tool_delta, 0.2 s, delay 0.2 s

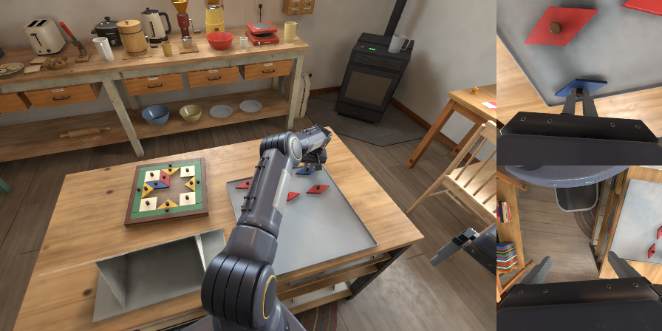R 355 403 112, 0 100 0, -47 0 88, 110. L 265 769 727, 2 98 20, -100 0 8, 12. Base. Head 62 46. Camera 801, 0 72 69, 100 0 0

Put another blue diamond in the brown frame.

R500500500500500500500 L494521453499500493496 B500500500
